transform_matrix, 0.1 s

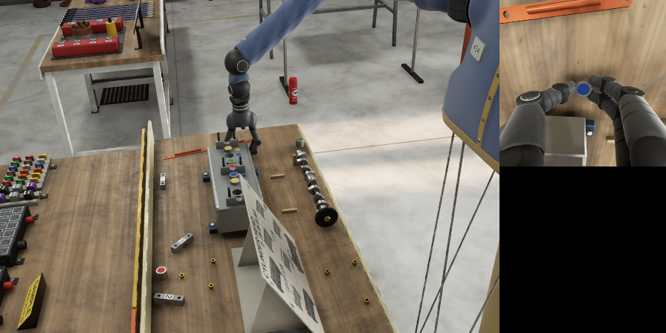R 645 -704 31, 0 0 -100, -100 3 0, 19, tips 0 -23 176, 15 18 178, -15 19 178. Base. Camera 873 1090 1081, -12 -84 -52, -98 17 -5
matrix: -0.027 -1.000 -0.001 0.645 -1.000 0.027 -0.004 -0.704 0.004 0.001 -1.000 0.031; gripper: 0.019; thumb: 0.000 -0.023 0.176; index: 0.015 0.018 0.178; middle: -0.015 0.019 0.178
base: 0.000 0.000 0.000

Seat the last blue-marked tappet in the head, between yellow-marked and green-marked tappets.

matrix: -0.030 -1.000 -0.001 0.644 -1.000 0.030 -0.004 -0.704 0.004 0.001 -1.000 0.041; gripper: 0.004; thumb: 0.000 -0.012 0.172; index: 0.015 0.006 0.174; middle: -0.015 0.010 0.175
base: 0.000 0.000 -0.001
